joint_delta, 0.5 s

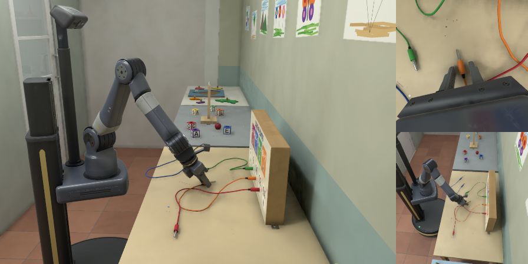R joints 51 39 95 50 41 -101, 453 -302 16, 55 12 -83, 22 -98 0, 34. Torso joints 378. Base. Camera 22 -1516 612, 30 91 -29, 95 -31 1

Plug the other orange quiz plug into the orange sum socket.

R500500501501500499466 B500500500
